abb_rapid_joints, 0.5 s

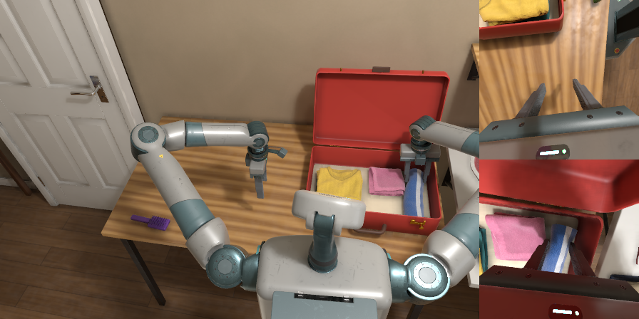R joints 108 45 -122 92 99 -74 47, 648 -360 809, 0 -9 -100, -8 -99 9, 53. L joints 122 43 -117 123 107 -75 -19, 494 208 912, 0 1 -100, -100 3 0, 70. Torso joints 573. Base. Camera -443 27 2050, 67 18 -72, 14 -98 -11
T_ROB_R: MoveAbsJ [108.0,45.3,-121.7,92.0,98.5,-74.5,46.9], vmax, fine, tool0;
T_ROB_R: g_MoveTo 52.6;
T_ROB_L: MoveAbsJ [122.0,43.0,-116.9,123.3,107.2,-74.9,-19.1], vmax, fine, tool0;
T_ROB_L: g_MoveTo 70.5;
Set_torso [572.5];
Set_base [0.0,0.0,0.0];

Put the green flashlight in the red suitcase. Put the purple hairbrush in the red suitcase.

T_ROB_R: MoveAbsJ [112.1,45.9,-119.8,92.4,101.8,-78.9,46.0], vmax, fine, tool0;
T_ROB_L: MoveAbsJ [121.9,43.0,-116.9,123.3,107.1,-74.8,-19.1], vmax, fine, tool0;
Set_torso [573.7];
